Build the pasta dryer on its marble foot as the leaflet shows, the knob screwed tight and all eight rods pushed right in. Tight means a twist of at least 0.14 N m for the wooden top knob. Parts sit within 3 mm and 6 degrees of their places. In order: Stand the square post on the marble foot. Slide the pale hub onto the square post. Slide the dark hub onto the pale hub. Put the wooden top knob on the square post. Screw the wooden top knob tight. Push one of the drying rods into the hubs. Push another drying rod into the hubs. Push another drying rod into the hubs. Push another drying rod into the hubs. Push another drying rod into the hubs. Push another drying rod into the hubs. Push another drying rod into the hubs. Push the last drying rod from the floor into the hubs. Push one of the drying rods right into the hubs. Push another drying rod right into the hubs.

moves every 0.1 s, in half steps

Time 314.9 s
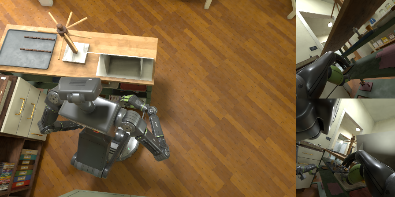C572 R464843351421557522457423547024t515527625i524567626m507566625r490540566l479539560e528820261 L355901367466566566531575441021t515472625i524435626m506435625r490460566l479461559e338828304

R501538503e501540498 L500540500e499540497
R501542503e501542498 L500542500e500542500
R499544502e498542499 L501542503e500542500
R499538502e501540498 L501538503e500540500
R499538502e501538498 L499538502e498540499
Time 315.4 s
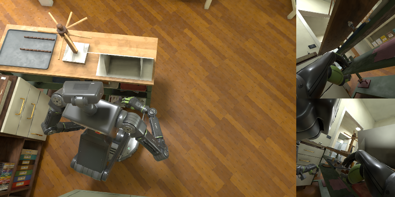C572 R464854351421557522457423547024t515527625i524567626m507566625r490540566l479539560e528832261 L355912367466566566531575441021t515472625i524435626m506435625r490460566l479461559e338839304

R499540502e501538498 L500540500e498540499
R499538502e501540498 L500540500e500540500
R501540503e499540497 L499540502e500540500
R502540501e499540497 L499540502e500540500
R499538502e501538498 L499538502e501540498
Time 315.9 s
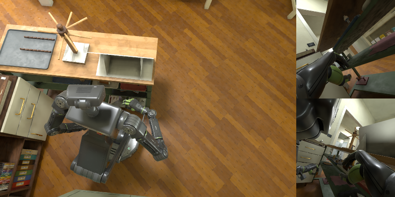C572 R464866351421557522457423547024t515527625i524567626m507566625r490540566l479539560e528843261 L355924367466566566531575441021t515472625i524435626m506435625r490460566l479461559e338851304

R499538502e501538498 L500538500e501538498
R499538502e501538498 L502538501e500538500
R501536503e501538498 L502536501e498538499
R501530503e503536497 L499530502e494534498
R500522500e503528497 L499522502e493528495
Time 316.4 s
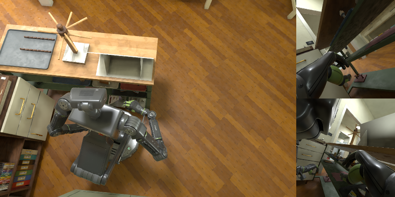C572 R464875351421557522457423547024t515527625i524567626m507566625r490540566l479539560e529854261 L355933367466566566531575441021t515472625i524435626m506435625r490460566l479461559e338861304

R500514500e503516497 L500514500e497516497
R499506502 L500506500
hold
hold
hold
hold
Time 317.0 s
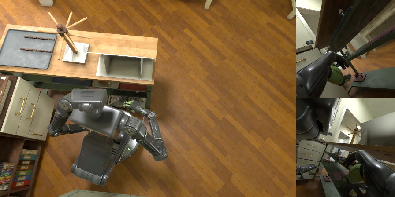C572 R464877351421557522457423547024t515527625i524567626m507566625r490540566l479539560e529856261 L355936367466566566531575441021t515472625i524435626m506435625r490460566l479461559e337863303

R500504500 L500504500
R499512502e499512497 L499512502e500512500
R499524502e501524498 L499522502e498524499
R501534503e501534498 L500532500e498534499
R502542501e499540497 L500544500e502542501
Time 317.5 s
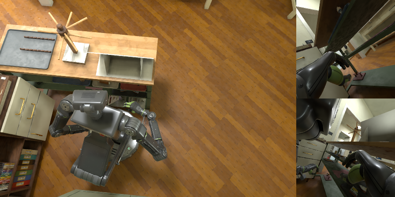C572 R464884351421557522457423547024t515527625i524567626m507566625r490540566l479539560e529861261 L355942367466566566531575441021t515472625i524435626m506435625r490460566l479461559e338868303

R499550502e496546499 L499552502e506548502
R499550502e496544499 L499550502e504546501
R499544502e498542499 L500544500e502542501
R499540502e499540497 L502540501e500540500
R499540502e501540498 L502540501e500540500
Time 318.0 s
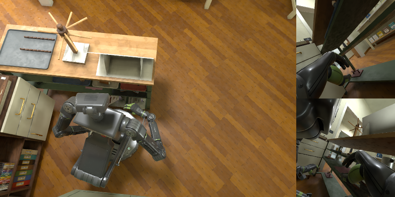C572 R464897351421557522457423547024t515527625i524567626m507566625r490540566l479539560e528873261 L355955367466566566531575441021t515472625i524435626m506435625r490460566l479461559e339881304

R502536501e501538498 L499538502e498538499
R502538501e501538498 L499538502e498538499
R499540502e501540498 L500540500e500540500
R499542502e500540500 L500540500e500540500
R499540502e501540498 L500540500e501540498
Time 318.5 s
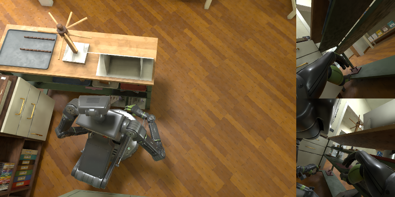C572 R464908351421557522457423547024t515527625i524567626m507566625r490540566l479539560e528885261 L355966367466566566531575441021t515472625i524435626m506435625r490460566l479461559e338892304

R499538502e501540498 L499538502e499540497
R499538502e501540498 L500538500e498540499
R502540501e499540497 L500540500e500540500
R502542501e499540497 L500542500e502542501
R499538502e501538498 L499538502e500540500
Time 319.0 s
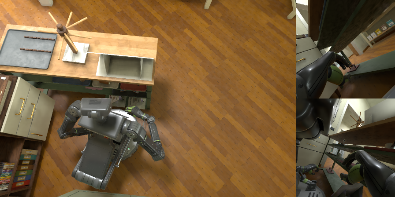C572 R464919351421557522457423547024t515527625i524567626m507566625r490540566l479539560e528896261 L355978367466566566531575441021t515472625i524435626m506435625r490460566l479461559e338903304

R499532502e503536499 L499532502e496536499
R500520500e505528498 L500520500e493526495
R500508500 L500510500
hold
hold
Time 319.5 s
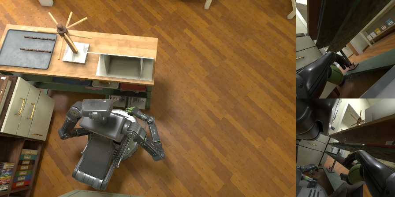C572 R464923351421557522457423547024t515527625i524567626m507566625r490540566l479539560e529902261 L355981367466566566531575441021t515472625i524435626m506435625r490460566l479461559e337909303

hold
hold
L494502511497498497500
L485508524492496493500
L471514541485492488500
L461518556478488484500
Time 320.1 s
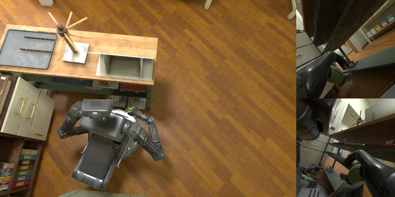C572 R464923351421557522457423547024t515527625i524567626m507566625r490540566l479539560e529902261 L352984372467572561537569438021t515472625i524435626m506435625r490460566l479461559e335908305

L455522567475486481500
L452524570476484479500
L458530564476486479500
L471536551478488479500
L487546538479488482500
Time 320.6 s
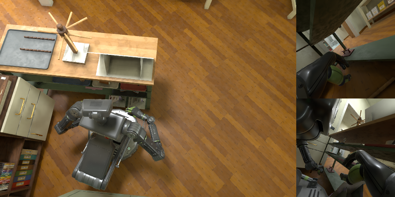C572 R464923351421557522457423547024t515527625i524567626m507566625r490540566l479539560e529902261 L341993389476589538556545431021t515471625i524435626m506435625r490460566l479461559e329908314

L499554527480488484500e511524534
L506558519482490485500e516526533
L507560515482490485500e521528531
L511562512481490487500e527528531
L511562512481490487500e528528533
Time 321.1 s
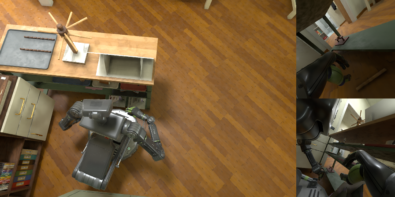C572 R464923351421557522457423547024t515527625i524567626m507566625r490540566l479539560e529902261 L343999393486597520569524431021t515471625i524435626m506435625r490460566l479461559e335916323

L510562514482490485500e530526536
L509562516484490486500e530526540
L510560514484490486500
L509554512485492488500
L506538508488494492500
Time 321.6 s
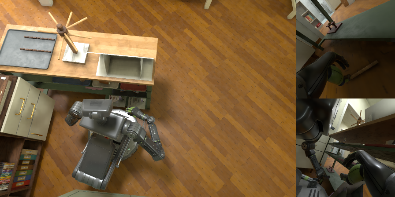C572 R464923351421557522457423547024t515527625i524567626m507566625r490540566l479539560e529902261 L346999397497600504577504436021t515471625i524435626m506435625r490460566l479461559e344923334

L505522504492496493500
L501510503
hold
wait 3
L500500500
L501500498
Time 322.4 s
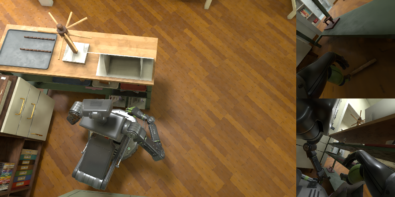C572 R464923351421557522457423547024t515527625i524567626m507566625r490540566l479539560e529902261 L346999397500600500578500437021t515471625i524435626m506435625r490460566l479461559e346924337

hold
hold
hold
L499508502
L499516504499502502500
L500522506
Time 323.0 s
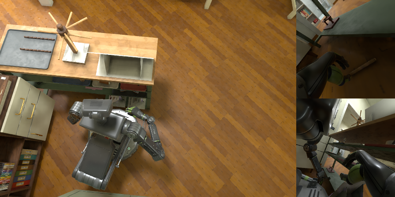C572 R464923351421557522457423547024t515527625i524567626m507566625r490540566l479539560e529902261 L346999397500600500577500437021t515471625i524435626m506435625r490460566l479461559e347924338

L498526506498502499500
L498524506
L499518504500502500500
hold
L500502500
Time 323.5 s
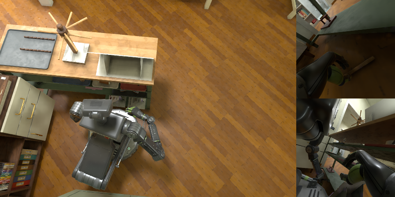C572 R464923351421557522457423547024t515527625i524567626m507566625r490540566l479539560e529902261 L346999398500600500576500435021t515471625i524435626m506435625r490460566l479461559e352926342

hold
hold
L499500497
L500504494499500502500
L500506494
L501508498
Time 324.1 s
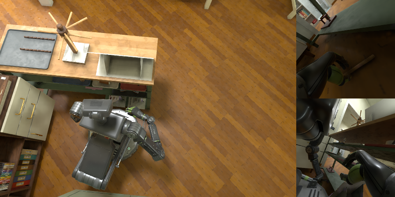C572 R464923351421557522457423547024t515527625i524567626m507566625r490540566l479539560e529902261 L346999397499600500576500435021t515471625i524435626m506435625r490460566l479461559e353927342

L500508500
L502506501
hold
hold
hold
L501504498
